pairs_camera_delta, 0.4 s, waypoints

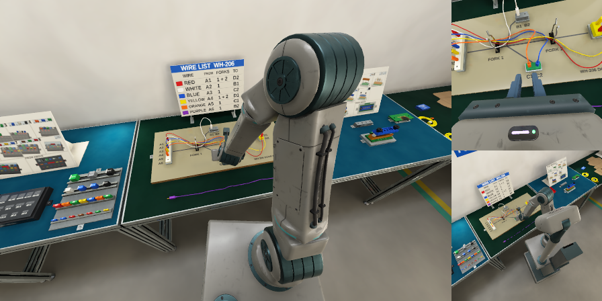R -16 16 764, -14 2 99, 99 -10 14, 22. Base. Camera 1604, 0 -62 -78

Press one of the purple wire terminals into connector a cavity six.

position x=-41 y=+41 z=-7 rotation rx=-22.6 ry=-0.4 rz=+16.8 | base forward=+0 left=+0 turn_left=+0.0
